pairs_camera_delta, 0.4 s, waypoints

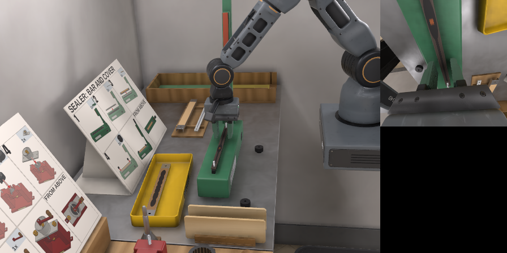R 99 18 1408, 8 90 42, -97 -1 22, 30. Base. Camera 1559, -8 -90 -42

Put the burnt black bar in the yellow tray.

position x=+1 y=+4 z=+1 rotation rx=+0.0 ry=-0.1 rz=+0.0 grip=-30 | base forward=+0 left=+0 turn_left=+0.0
